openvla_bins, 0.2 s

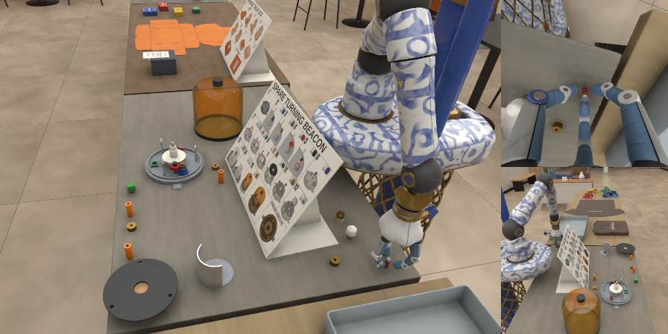R 321 214 887, -3 79 61, -4 61 -79, 26, tips 0 -21 147, 18 11 147, -18 10 147. Base. Camera 722, 4 -80 -60

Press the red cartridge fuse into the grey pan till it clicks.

128 128 128 128 127 127 28 128 132 128 124 125 128 132 125 128 128 128 128
